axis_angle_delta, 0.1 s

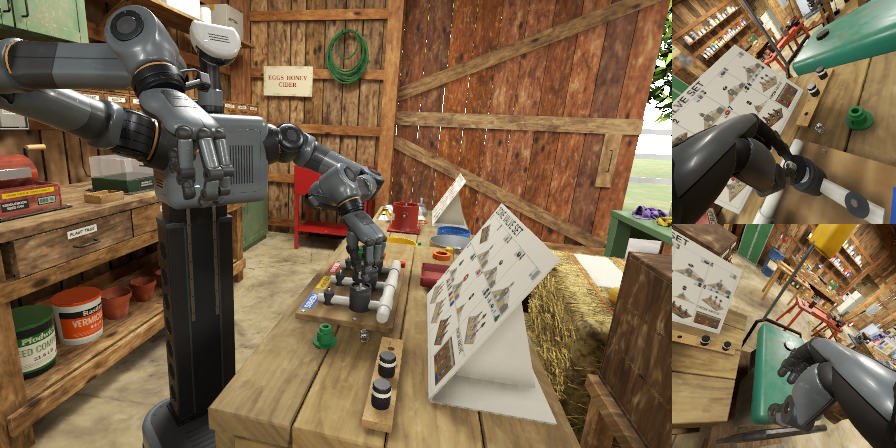R 609 -246 336, 1 0 -100, 99 17 1, 39, tips 17 18 123, 26 75 124, 6 74 124, -13 40 67. L 522 156 109, 3 2 -100, -100 -3 -3, 1, tips 18 -33 123, 24 -58 125, 6 -44 67, -13 -41 59. Base. Camera 1122 -435 431, -74 62 -25, 63 77 4

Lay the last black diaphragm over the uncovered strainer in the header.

right position: 0.0 0.0 0.0; gripper: 4.0; thumb: 0.0 0.0 0.0; index: 0.0 0.0 0.0; middle: 0.0 0.0 0.0; ring: 0.0 -0.1 -0.1
left position: 0.0 0.0 -0.5; gripper: 0.0; thumb: 0.1 -0.4 -0.1; index: -0.1 0.5 -0.2; middle: 0.0 0.0 0.0; ring: 0.0 -0.1 -0.1
